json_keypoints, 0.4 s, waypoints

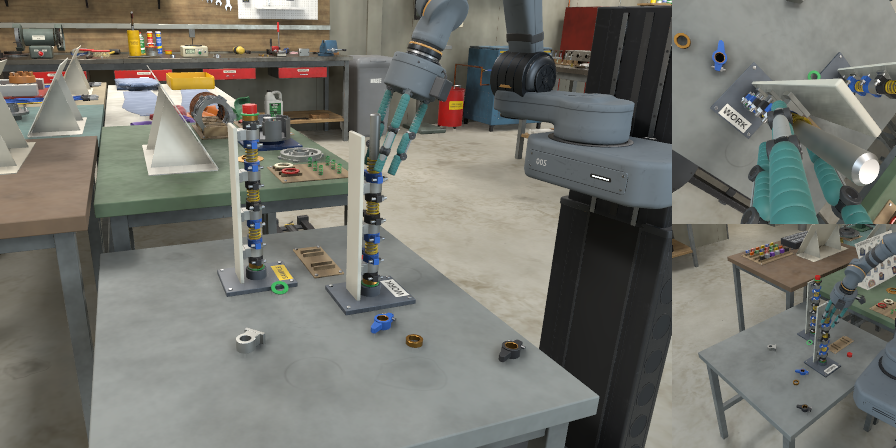R 443 -155 277, 36 -6 -93, 92 -15 36, 42. Base. Camera 1031 709 529, -47 -82 -34, -87 49 1
{"arm": {"points": [400.0, -147.9, 389.1, 414.2, -150.8, 266.0, 471.1, -159.9, 288.3]}, "base": [0.0, 0.0, 0.000]}

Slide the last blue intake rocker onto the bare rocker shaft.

{"arm": {"points": [386.4, -143.2, 403.8, 393.1, -145.1, 280.1, 451.2, -154.4, 298.8]}}
